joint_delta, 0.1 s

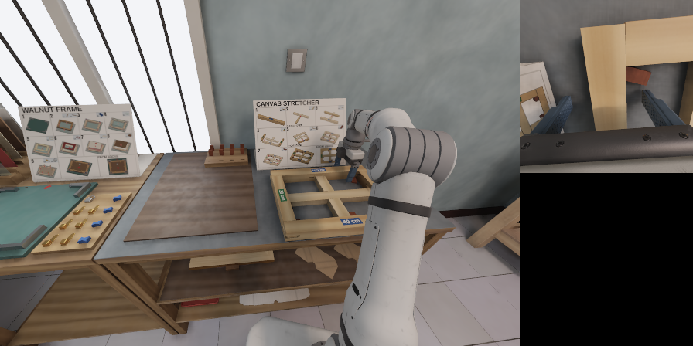R joints 7 32 74 0 75 66, 663 -75 23, -1 0 -100, -96 -28 1, 98. Torso joints 255. Base. Camera 9 166 461, 79 15 -60, 18 -98 0

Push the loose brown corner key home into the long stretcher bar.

R502504501498495498500
